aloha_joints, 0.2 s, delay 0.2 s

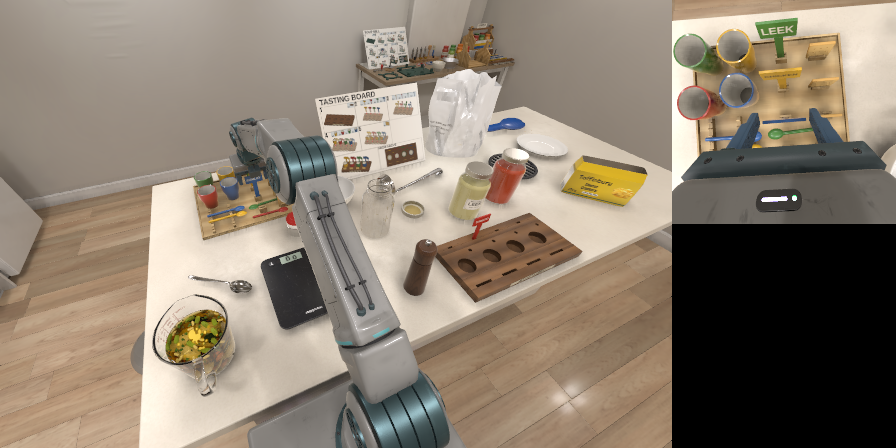R joints 0 52 7 59 -10 42 8, 822 47 99, 46 1 -89, 2 -100 0, 72. Torso joints 537. Base. Head -24 44. Camera -1 117 643, 66 -29 -69, -41 -91 0
[-0.007, 0.900, 0.127, 1.033, -0.179, 0.741, 0.147, 0.65, 0.537, 0.000, 0.000, 0.000, -0.418, 0.767]

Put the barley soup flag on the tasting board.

[-0.008, 0.899, 0.127, 1.036, -0.179, 0.739, 0.147, 0.19, 0.537, 0.000, 0.000, 0.000, -0.417, 0.767]
